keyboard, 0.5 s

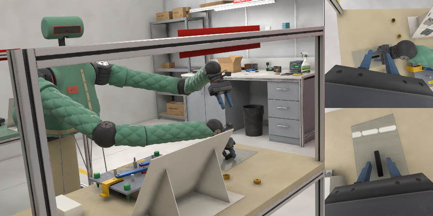R 289 591 1745, 39 80 45, 75 0 -66, 44. L 290 342 1750, 24 84 -49, -90 0 -43, 36. Base. Camera 616, -1 18 98, 100 8 0

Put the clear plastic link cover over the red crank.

R> x44
